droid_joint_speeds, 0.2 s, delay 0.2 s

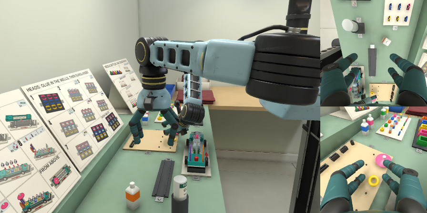R joints 95 4 -129 99 -113 102 69, 455 -150 64, 42 -71 -57, -86 -52 0, 40, tips 18 -28 131, 19 28 131, -19 28 131, -19 -28 131. L joints 104 61 -98 109 -82 92 48, 453 259 201, 0 0 -100, 100 2 0, 69, tips 19 43 131, 19 -43 131, -19 -43 131, -19 43 131. Torso joints 667. Base. Camera 345 814 450, 16 -95 -28, -99 -16 -1

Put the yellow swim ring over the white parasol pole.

[-0.18, -0.06, -0.09, -0.15, -0.10, -0.11, 0.06, 0.64, 0.000, 0.000, 0.000, 0.000, 0.000, 0.000, 0.000, 0.000, 0.000, 0.000, 0.000, 0.000, 0.00, 0.00, 0.00, 0.00, 0.00, 0.00, 0.00, 0.38, 0.000, 0.000, 0.000, 0.000, 0.000, 0.000, 0.000, 0.000, 0.000, 0.000, 0.000, 0.000, 0.000, 0.000, 0.000, 0.00]
